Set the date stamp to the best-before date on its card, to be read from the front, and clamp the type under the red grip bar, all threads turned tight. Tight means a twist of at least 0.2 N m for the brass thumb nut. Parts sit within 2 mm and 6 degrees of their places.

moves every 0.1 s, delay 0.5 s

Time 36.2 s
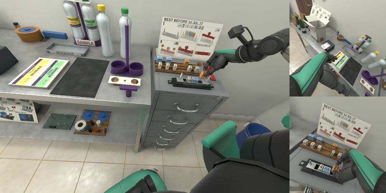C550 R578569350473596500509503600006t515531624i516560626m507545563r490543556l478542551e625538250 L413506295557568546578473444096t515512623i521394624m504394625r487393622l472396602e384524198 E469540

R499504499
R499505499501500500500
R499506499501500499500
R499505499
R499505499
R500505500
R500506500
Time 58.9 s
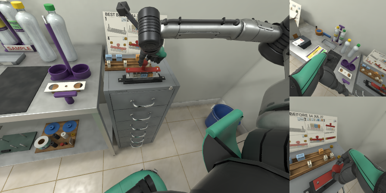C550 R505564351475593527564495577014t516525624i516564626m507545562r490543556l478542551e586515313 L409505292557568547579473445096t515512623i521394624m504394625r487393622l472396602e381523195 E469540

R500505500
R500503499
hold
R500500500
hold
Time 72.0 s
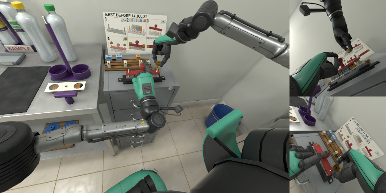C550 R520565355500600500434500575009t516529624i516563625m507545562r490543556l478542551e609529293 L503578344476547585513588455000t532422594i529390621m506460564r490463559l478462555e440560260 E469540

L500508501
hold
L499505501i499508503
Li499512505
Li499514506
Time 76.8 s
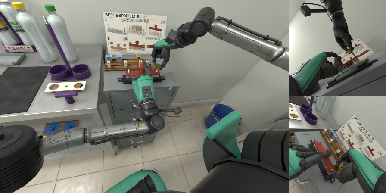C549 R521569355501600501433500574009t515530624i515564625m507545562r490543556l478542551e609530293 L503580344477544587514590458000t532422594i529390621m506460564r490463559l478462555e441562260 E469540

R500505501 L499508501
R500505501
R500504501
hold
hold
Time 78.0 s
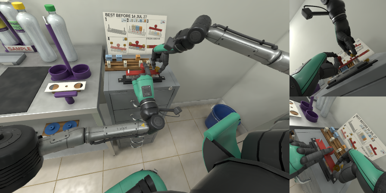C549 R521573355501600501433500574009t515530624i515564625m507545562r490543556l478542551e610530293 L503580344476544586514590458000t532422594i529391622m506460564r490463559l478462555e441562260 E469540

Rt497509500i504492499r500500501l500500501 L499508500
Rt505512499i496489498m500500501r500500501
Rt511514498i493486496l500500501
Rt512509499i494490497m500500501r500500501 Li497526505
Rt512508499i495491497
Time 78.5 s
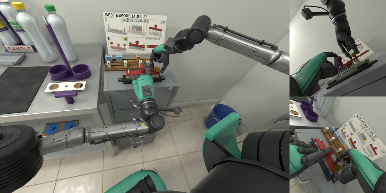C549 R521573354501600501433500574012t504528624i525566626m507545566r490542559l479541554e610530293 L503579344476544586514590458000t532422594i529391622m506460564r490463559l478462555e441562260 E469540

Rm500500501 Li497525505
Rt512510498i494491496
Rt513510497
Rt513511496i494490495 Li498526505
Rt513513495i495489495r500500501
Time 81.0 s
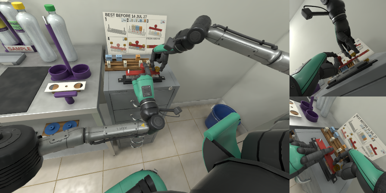C549 R521573354501600501433500574001t502535624i527558625m507544569r490542562l478541556e610530293 L503580344476545586514589457000t532422594i528390621m506460564r490463559l478462555e441562260 E469540

Rt509515495i497487496
hold
Rt501498499i498502500
Rt499495500i499504500 Li498524505
Rt498495500i501504500
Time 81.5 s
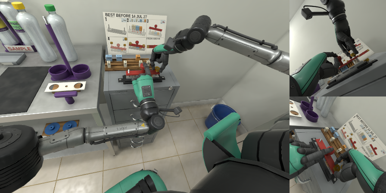C549 R521573354501600501433500574008t510531625i520563626m507544569r490542562l478541556e610530293 L503580344476545586514589457000t532422594i529390621m506460564r490463559l478462555e441562260 E469540

Rt493498500i506501500
Rt488502500i511498500
Rt486507500i513494500
Rt490508500i509493500 Li498524504
Rt498509500i502491499
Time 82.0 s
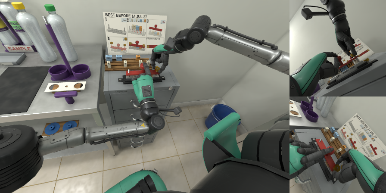C549 R521573354501600501433500574012t515528624i515567626m507544569r490542562l478541556e610530293 L503580344476545586514589457000t532422594i529390621m506460564r490463559l478462555e441562260 E469540

Rt507512499i496488497
Rt511514498i493486496
Rt512509499i494491497 Li497525505
hold
Rt512509498i495492496
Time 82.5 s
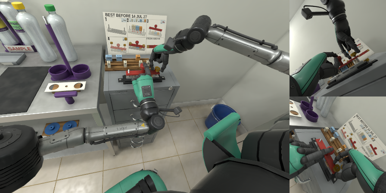C549 R521573354501600501433500574007t500531624i530563626m507544569r490542562l478541556e610530293 L503580344476545586514589457000t532422594i529390621m506460564r490463559l478462555e441562260 E469540

Rt512511497i495492496
Rt512511496i494491496
Rt512512496
Rt511514495i495489496
hold
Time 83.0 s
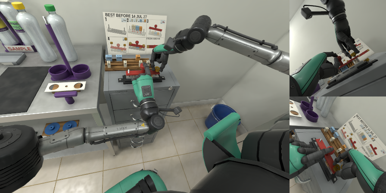C549 R521573354501600501433500574002t503534625i526558626m507544569r490542562l478541556e610530293 L503580344476545586514589457000t532422594i529390621m506460564r490463559l478462555e441562260 E469540

Rt507515495i497488496 Li497526506
Rt500499499i497502499
Rt499496499i499504499
Rt498495500i500505500
Rt495497500i504503500
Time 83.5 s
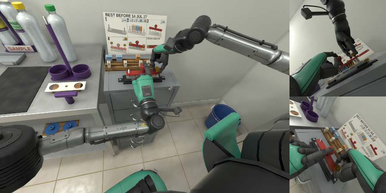C549 R521573354501600501433500574008t513530625i519563626m507544569r490542562l478541556e610530293 L503580344476545586514589457000t532422594i529390621m506460564r490463559l478462555e441562260 E469540

Rt490500500i509499500
Rt486505500i513495500
Rt487507500i511493500
Rt494509500i505492500
Rt504511499i498490498 Li497526505
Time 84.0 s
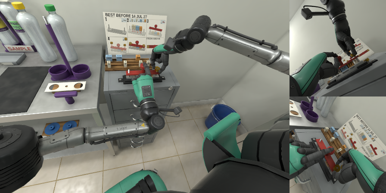C549 R521573354501600501433500574013t515527624i516567625m507544569r490542562l478541556e610530293 L503580344476545586514589457000t532422594i529390621m506460564r490463559l478462555e441562260 E469540

Rt510513498i493487496
Rt513509499i494490497
hold
Rt512509499i495491497
Rt512510497i495491496
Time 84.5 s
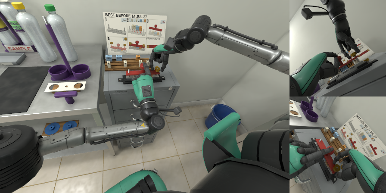C549 R521573354501600501433500574003t499534624i530560625m507544569r490542562l478541556e610530293 L503580344476545586514589457000t532422594i529390621m506460564r490463559l478462555e441562260 E469540

Rt512511497i494491496
Rt512512496i494490495
Rt512513496 Li498526504
Rt511514495i496488495
Ri497487496
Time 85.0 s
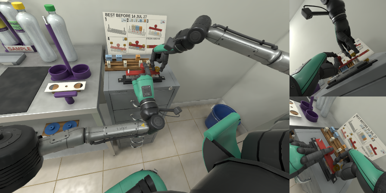C549 R521573355501600501433500574002t503534625i526559625m507544569r490542562l478541556e610530293 L503580344476545586514589457000t532422594i528390621m506460564r490463559l478462555e441562260 E469540

Rt503500499i496501500
Rt501498499i498503500
Rt500496500i500505500
Rt498497500i502503500
Rt493499500i507501500
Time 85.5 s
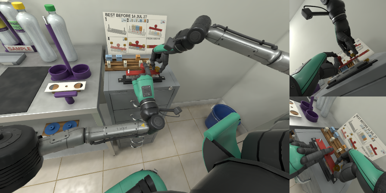C549 R521573354501600501433500574008t512530625i519563625m507544569r490542562l478541556e610530293 L503580344476545586514589458000t532422594i529391621m506460564r490463559l478462555e441562260 E469540

Rt488503500i512496500 Li497526505
Rt486507500i513493500
Rt491508500i508493500
Rt500510500i500491499 Li497525505
Rt509512499i495488497
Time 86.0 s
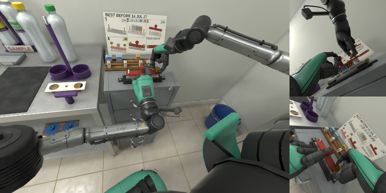C549 R521573354501600501433500574014t514527624i516568625m507544569r490542562l478541556e610530293 L503580344476545586514589458000t532422594i529391621m506460564r490463559l478462555e441562260 E469540

Rt511513498i493487496
Rt512508499i495491497
Rt512508499
Rt512508498i495491496
Rt512510497i494491496 Li498525506
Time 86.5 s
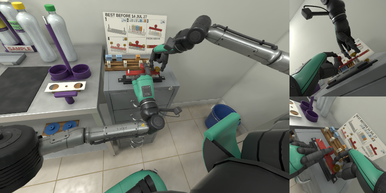C549 R521573354501600501433500574002t499535624i530560625m507544569r490542562l478541556e610530293 L503580344476545586514589458000t532422594i529390621m506460564r490463559l478462555e441562260 E469540

Rt513510496
Rt513512496i495490496
Rt512513496i495489496
Rt511514496
Rt510515495
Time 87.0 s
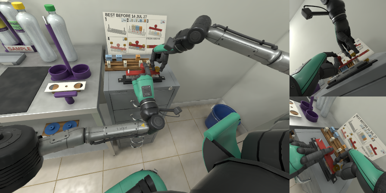C549 R521573355501600501433500574002t503534624i526559626m507544569r490542562l478541556e610530293 L503580344476545586514589457000t532422594i529390621m506460564r490463559l478462555e441562260 E469540

Rt504499499i498502499
Rt502496499i498505499
Rt500496500i499504500 Li497525505
Rt495498500i504502500
Rt489501500i510498500
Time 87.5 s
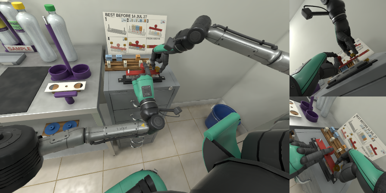C549 R521573354501600501433500574008t511530625i517563626m507544569r490542562l478541556e610530293 L503580344476545586514589457000t532422594i529390622m506460564r490463559l478462555e441562260 E469540

Rt486506500i514494500
Rt488507500i511493500
Rt497509500i504492500
Rt506511499i497489498
Rt511514498i493486496
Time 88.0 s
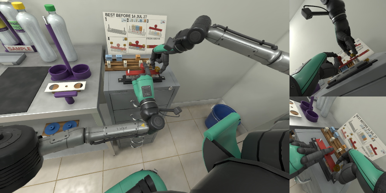C549 R521573354501600501433500574015t513526624i516569625m507544569r490542562l478541556e610530293 L503580344476545586514589457000t532422594i529390622m506460564r490463559l478462555e441562260 E469540

Rt512509499i494490497 Li498525504
hold
Rt512508498i495491496
Rt512509498i494491496
Rt513510497 Li497525505
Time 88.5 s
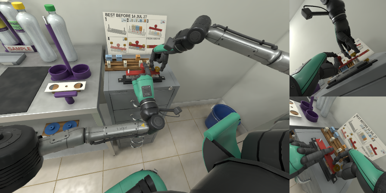C549 R521573354501600501433500574000t501536624i529558625m507544569r490542562l478541556e610530293 L503580344476545586514589457000t532422594i529390622m506460564r490463559l478462555e441562260 E469540

Rt513511496i494490495
Ri495489495
Rt511514495i495488495
Rt510515495
Rt503500500i497501500
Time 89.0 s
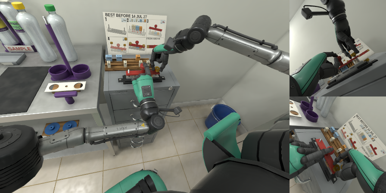C549 R521573354501600501433500574004t505533624i525560626m507544569r490542562l478541556e610530293 L503580344476545586514589457000t532422594i529390621m506460564r490463559l478462555e441562260 E469540

Rt500497500i498503500
Rt499496500i499504500
Rt496497500i502503500
Rt491500500i508500500
Rt487504500i513496500
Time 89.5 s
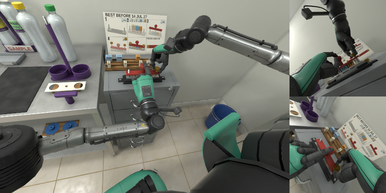C549 R521573354501600501433500574009t514530624i517564625m507544569r490542562l478541556e610530293 L503580344476545586514589457000t532422594i529390621m506460564r490463559l478462555e441562260 E469540

Rt487507500i513493500
Rt493508499i507492499 Li497525506
Rt502510499i499490498
Rt509513498i493487497
Rt511513498i493487496
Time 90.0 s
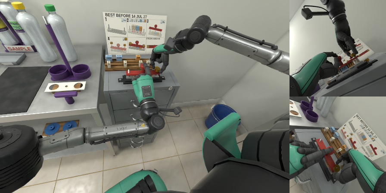C549 R521573354501600501433500574014t509527624i521568626m507544569r490542562l478541556e610530293 L503580344476545586514589457000t532422594i529390621m506460564r490463559l478462555e441562260 E469540

Rt512509499i495491497 Li498525505
Ri495492497
Rt512509498
Rt512510497i494491496
Rt512511496i494491496
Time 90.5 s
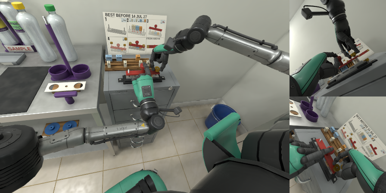C549 R521573354501600501433500574000t501535624i528557625m507544569r490542562l478541556e610530293 L503580344476545586514589457000t532422594i528390622m506460564r490463559l478462555e441562260 E469540

Rt512512496i494490496
Rt511514495
Rt509515495i497488495
Rt507515495i498487496
Rt500498500i497503500
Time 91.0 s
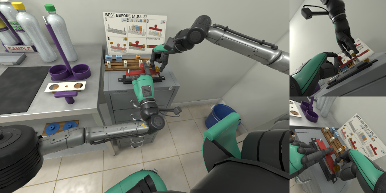C549 R521573354501600501433500574004t505532625i525560626m507544569r490542562l478541556e610530293 L503580344476545586514589457000t532422594i529390622m506460564r490463559l478462555e441562260 E469540

Rt498495500i499505500 Li497525504
Rt496495500i501504500
Rt492498500i506502500
Rt488502500i511498500
Rt486506500i513494500
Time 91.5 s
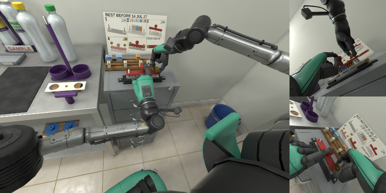C549 R521573354501600501433500574008t516531624i516564626m507544569r490542562l478541556e610530293 L503580344476545586514589457000t532422594i529390622m506460564r490463559l478462555e441562260 E469540

Rt490508499i509493499
Rt498509499i502491499
Rt507512499i496488498
Rt511513498i493487496 Li497525505
Rt513509499i495491497
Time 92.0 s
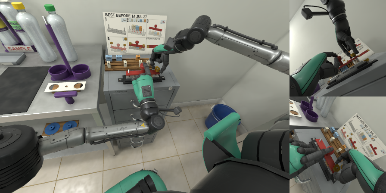C549 R521573354501600501433500574014t508527624i521568626m507544569r490542562l478541556e610530293 L503580344476545586514589457000t532422594i529390621m506460564r490463559l478462555e441562260 E469540

Ri495492497
hold
Rt512510498i495491496
Rt512511496i494490495
Rt513512496i494490495
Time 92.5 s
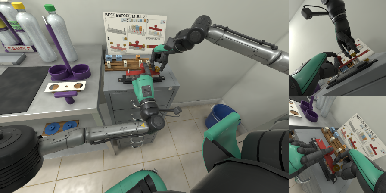C549 R521573354501600501433500574000t501536624i527557625m507544569r490542562l478541556e610530293 L503580344476545586514589457000t532422594i529390621m506460564r490463559l478462555e441562260 E469540

Rt512513495i495489495 Li498525506
Ri496488496
Rt509515495
Rt503499500i498501500
Rt501496500i499504500 Li498525505
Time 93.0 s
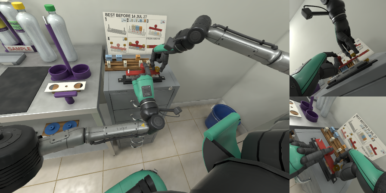C549 R521573355501600501433500574005t506532625i524561626m507544569r490542562l478541556e610530293 L503580344476545586514589457000t532422594i528390621m506460564r490463559l478462555e441562260 E469540

Rt500495500i500504500 Li498524505
Rt496497500i503503500
Rt490501500i509499500
Rt486505500i513495500
Rt487508500i512493500 Li497524505
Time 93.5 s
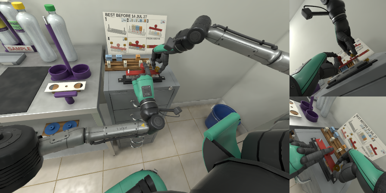C549 R521573354501600501433500574009t515530624i515564626m507544569r490542562l478541556e610530293 L503580344476545586514589457000t532422594i529390622m506460564r490463559l478462555e441562260 E469540

Rt495508499i506492499
Rt504511499i498490498
Rt510513498i493487496
Rt513509499i494490497
hold
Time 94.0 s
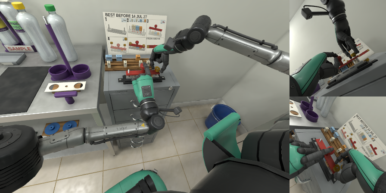C549 R521573354501600501433500574013t505528624i524567626m507544569r490542562l478541556e610530293 L503580344476545586514589457000t532422594i529390622m506460564r490463559l478462555e441562260 E469540

Ri495491497 Li498524504
Rt512509498
Rt512510497i494491496 Li498525504
Rt513511496i494490495
Rt513512496i494489496
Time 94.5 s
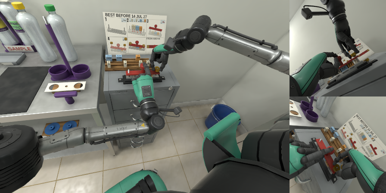C549 R521573354501600501433500574000t501536624i527558625m507544569r490542562l478541556e610530293 L503580344476545586514589457000t532422594i529390621m506460564r490463559l478462555e441562260 E469540

R500501501i495488496 Li497525505
Rt510515495
Rt504500499i497500499
Rt502498499i499503499
Rt501496500i499504500
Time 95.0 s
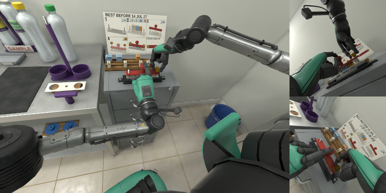C549 R521573354501600501433500574006t506532624i522562626m507544569r490542562l478541556e610530293 L503580344476545586514589457000t532422594i529390621m506460564r490463559l478462555e441562260 E469540

Rt499497500i502503500
Rt493499500i507501500
Rt488503500i512497500
Rt486507500i513493500
Rt491508500i508492500 Li497526506
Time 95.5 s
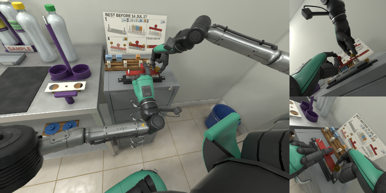C549 R521573354501600501433500574012t514528624i515566625m507544569r490542562l478541556e610530293 L503580344476545586514589457000t532422594i529390621m506460564r490463559l478462555e441562260 E469540

Rt500510500i500491499
Rt508513499i494488497 Li497526506
Rt511513498i493487496
Rt512509499i495491497
Li497525505
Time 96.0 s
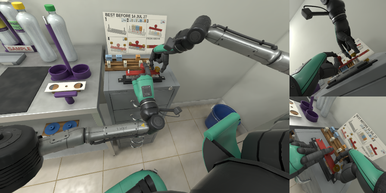C549 R521573354501600501433500574011t503529624i527565626m507544569r490542562l478541556e610530293 L503580344476545586514589457000t532422594i529390621m506460564r490463559l478462555e441562260 E469540

Rt513509498i495491496
Rt513509497i494491496
Rt514510496i494490495
Ri494489496
Rt512513496 Li498525505
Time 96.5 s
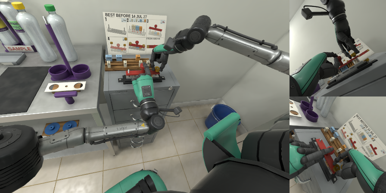C549 R521573355501600501433500574001t502535625i527559626m507544569r490542562l478541556e610530293 L503580344476545586514589457000t532422594i529390622m506460564r490463559l478462555e441562260 E469540

Ri496487496
Rt509515495
Rt502499499i497501499
Rt500496499i499504499 Li497525504
Ri501504500
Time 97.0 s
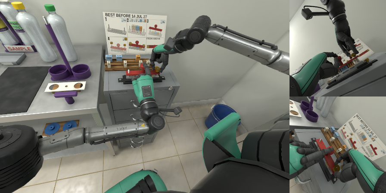C549 R521573355501600501433500574008t509530624i520563626m507544569r490542562l478541556e610530293 L503580344476545586514589457000t532422594i528390622m506460564r490463559l478462555e441562260 E469540

Rt494498500i505502500
Rt489502500i510499500
Rt486506500i513495500
Rt488507500i511493500 Li498525505
Rt496509500i504492499
